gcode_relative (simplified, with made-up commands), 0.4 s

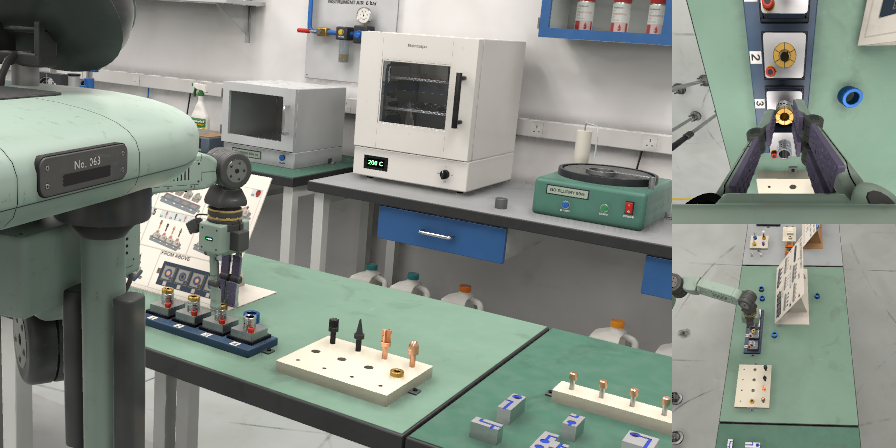R 794 77 79, 0 0 -100, 97 -23 0, 21. Base. Camera -605 -614 584, 92 31 -22, 34 -94 7

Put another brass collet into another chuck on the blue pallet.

G91 G1 X0.0 Y0.0 Z0.0 A0.0 B0.0 C0.0 S34.4
